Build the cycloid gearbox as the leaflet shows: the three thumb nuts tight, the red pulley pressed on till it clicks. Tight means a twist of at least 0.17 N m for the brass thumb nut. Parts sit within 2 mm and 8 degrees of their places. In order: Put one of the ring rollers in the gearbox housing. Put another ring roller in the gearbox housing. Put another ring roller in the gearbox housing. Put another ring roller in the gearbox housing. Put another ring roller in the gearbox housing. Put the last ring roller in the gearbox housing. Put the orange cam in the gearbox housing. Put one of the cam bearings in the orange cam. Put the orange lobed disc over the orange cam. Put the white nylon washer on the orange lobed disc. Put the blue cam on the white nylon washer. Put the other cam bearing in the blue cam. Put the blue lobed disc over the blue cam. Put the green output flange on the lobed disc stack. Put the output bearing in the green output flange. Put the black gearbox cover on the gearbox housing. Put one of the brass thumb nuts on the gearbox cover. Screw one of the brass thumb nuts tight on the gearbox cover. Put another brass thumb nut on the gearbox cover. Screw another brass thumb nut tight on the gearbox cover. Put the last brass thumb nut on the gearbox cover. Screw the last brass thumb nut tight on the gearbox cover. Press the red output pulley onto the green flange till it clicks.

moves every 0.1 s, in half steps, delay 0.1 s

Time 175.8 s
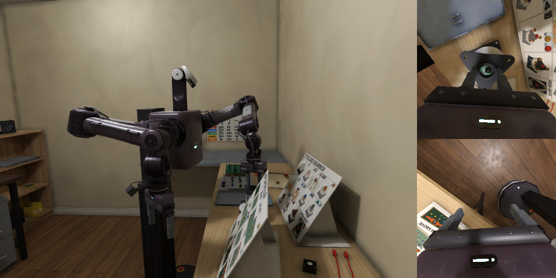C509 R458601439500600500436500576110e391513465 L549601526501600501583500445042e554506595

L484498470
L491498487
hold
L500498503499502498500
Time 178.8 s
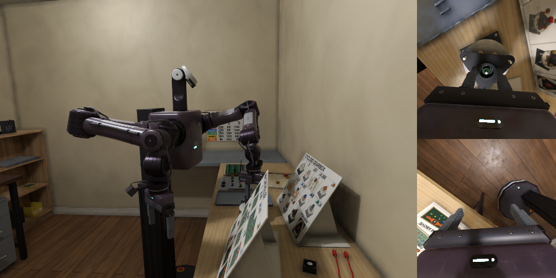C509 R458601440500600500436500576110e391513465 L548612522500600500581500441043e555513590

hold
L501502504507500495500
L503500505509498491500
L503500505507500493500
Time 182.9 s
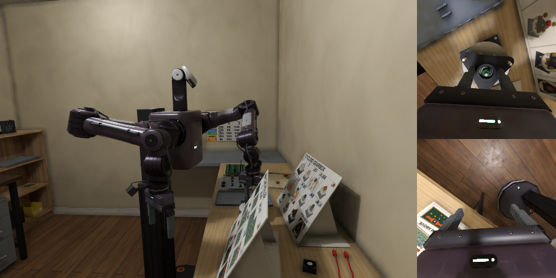C509 R458601440500600500435500576110e391513465 L548613523504600505581500441053e553512585

L498478501
L498456504500500500483
L504430512e487446516
L511418526e483430532
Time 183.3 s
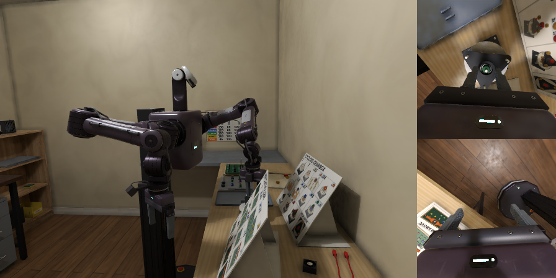C509 R458601440500600500436500576110e391513465 L548607523504600505581500441036e553509586

L527448559500494500500e500456559
L544492589498490501500e517490583
L555516601498490501500e520506591
L555522601498492501500e514510588
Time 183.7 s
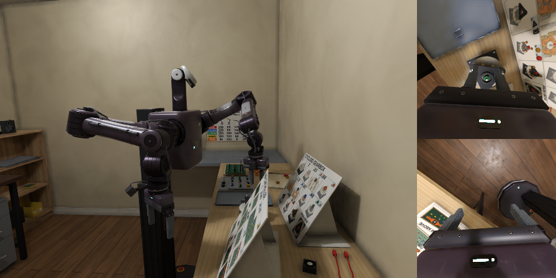C509 R458601440500600500436500576110e391513465 L556599537504600505584499445036e553500600

L551524599498492501500
L551522599498490501500
L551522599500490500500
L552522601500492500500
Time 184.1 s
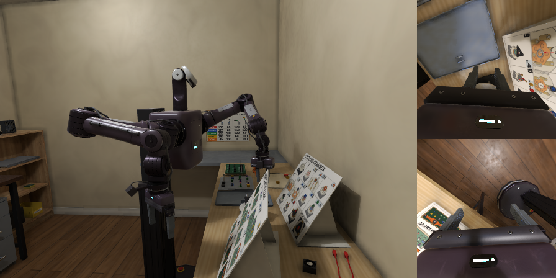C509 R458601440500600500436500576110e391513465 L568604559502600504587500451036e554502620

L552522601498492501500
L553522599498490501500
L553522599498490501500
L551522599499492498500
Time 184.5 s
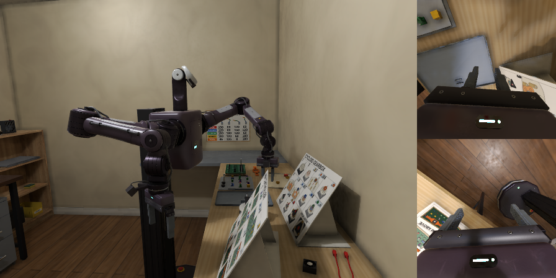C509 R458601440500600500436500576110e391513465 L579609581501600503591500457036e551507638

L551522599499492498500e481540560
L552520601500490500500e481540556
L553522602498490501500
L552522598497492500500e484530533
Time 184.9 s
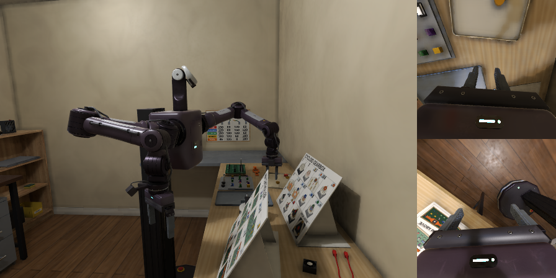C509 R458600440500600500436500576110e391513465 L591614603501600502593500464036e546514652

L552522598500492500500e489530525
L549522597500492500500
L543518585499492498500
L535514571499492498500e499522506
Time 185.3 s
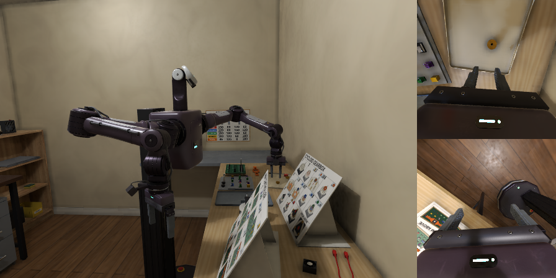C509 R458600440500600500435500576110e391513465 L603620626500600500595500470036e543521659

L526510550
L517506534500496500500
L509502516
hold
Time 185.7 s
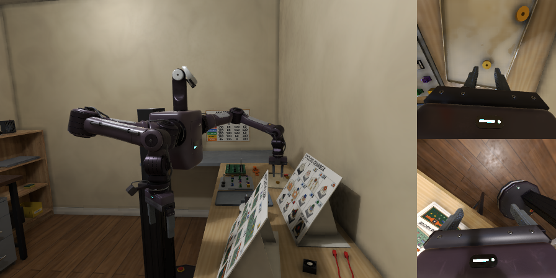C509 R458600440500600500435500576110e391513465 L607622634500600500596500473036e543523659

hold
hold
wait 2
L499498498
L498498497
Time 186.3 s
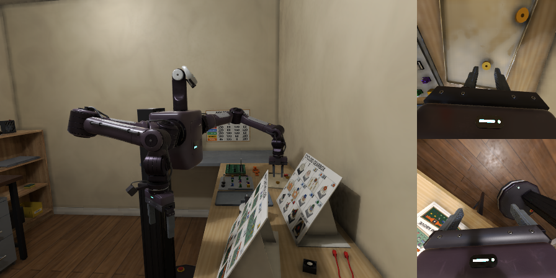C509 R458600440500600500436500576110e391513465 L607622634500600500596500473036e543523659

hold
hold
hold
L498504501500480500500
L498508501500458500500
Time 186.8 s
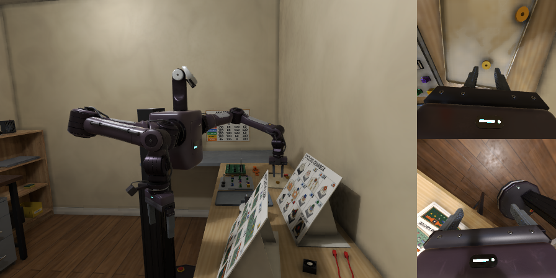C509 R458600440500600500435500576110e391513465 L607622634500600500596500473036e543523659

L497514500500444500500
L497518500499440498500
L498524501500454500500
L497528500500474500500
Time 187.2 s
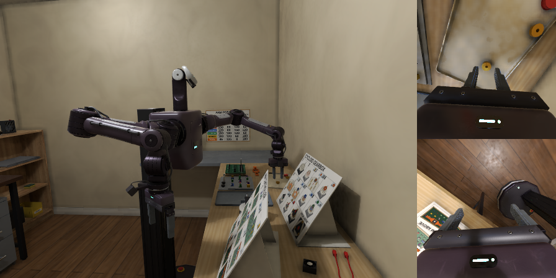C509 R458601440500600500436500576110e391513465 L607625634500600500599500512036e543526659

L499528498500490500500
L498524501500498500463
L497514500
L497504500
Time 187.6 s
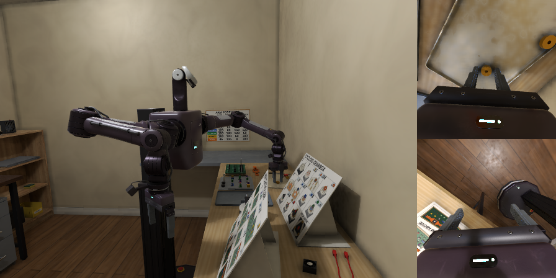C509 R458600440500600500436500576110e391513465 L607631634500600500597500524036e545529658

L497500500
hold
hold
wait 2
L498476501
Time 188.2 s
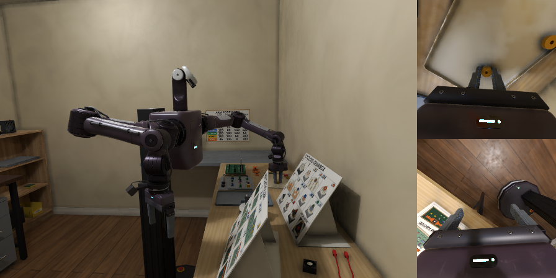C509 R458600440500600500436500576110e391513465 L607632634500600500597500523024e545530658

L496450498500498500500
L491424484499496498500e490468510
L483408466500492500500e492464506
L472414436500488500500e497472500
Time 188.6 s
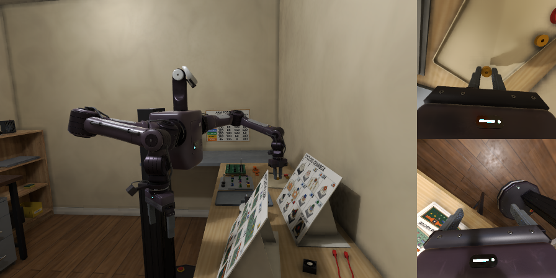C509 R458600440500600500435500576110e391513465 L606622632501600500597499525024e543526660

L463434413500484500500e507470485
L458450400501480502500e516466471
L456460394500478503500e521466463
L455474392498478501500e525470455
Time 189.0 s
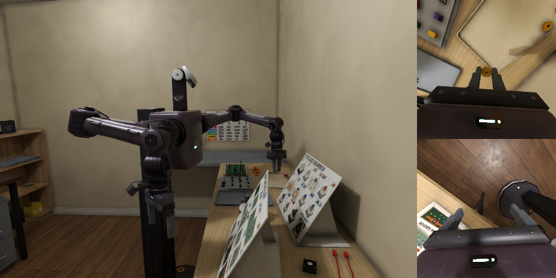C509 R458601440500600500436500576110e391513465 L600607615501600500593499536024e543519658

L454488390498478501500e527480451
L454496390498478501500e529484445
L454498390500478500500e530480435
L453498389499478498500e530484428
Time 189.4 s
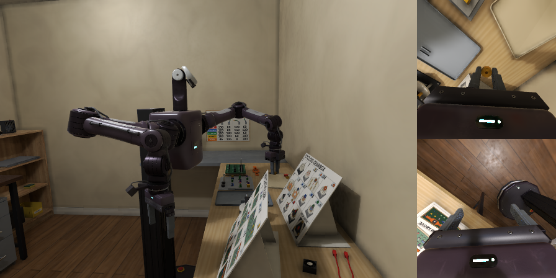C509 R458601440500600500435500576110e391513465 L590604590500600500586500551024e549513648

L451498390498478501500e527492427
L454498390498478501500e524492417
L455498392500478500500e518486408
L454498390499478498500e514492406
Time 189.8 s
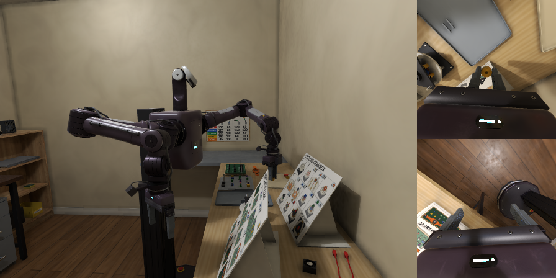C509 R458601440500600500435500576110e391513465 L581603565500600500576500565024e555510631

L454498390497478500500e510504407
L454500393498478501500e505510403
L455498395498478501500e498512401
L459498404499480498500e492512410
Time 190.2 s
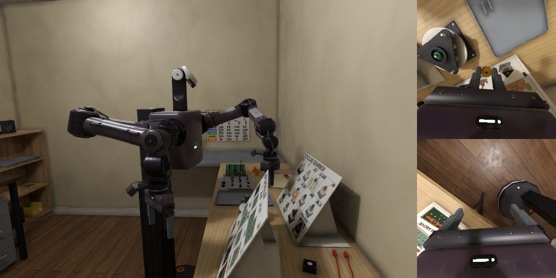C509 R458601440500600500435500576110e391513465 L571604541500600500564500577024e557510609

L465498419499484498500e489512422
L474498442498490501500e489510444
L485500464498492501500e491506463
L493498483
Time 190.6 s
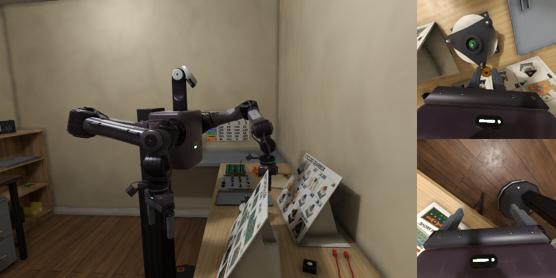C509 R458601439500600500436500576110e391513465 L564603522500600500554500584024e556512593

hold
hold
hold
hold
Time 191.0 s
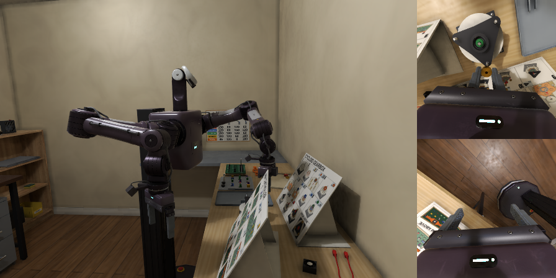C509 R458601440500600500435500576110e391513465 L563603520500600500552500585024e555513590

hold
L499500506
hold
hold
hold
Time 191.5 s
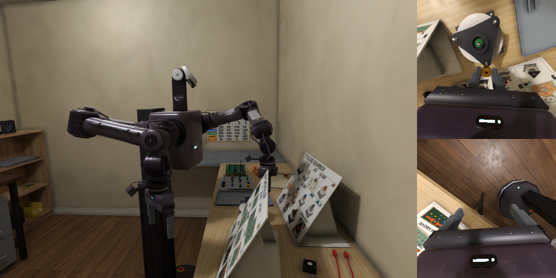C509 R458601440500600500436500576110e391513465 L563604520500600500552500585024e555513591

L496508505
L495516506
L495518506
L495516503
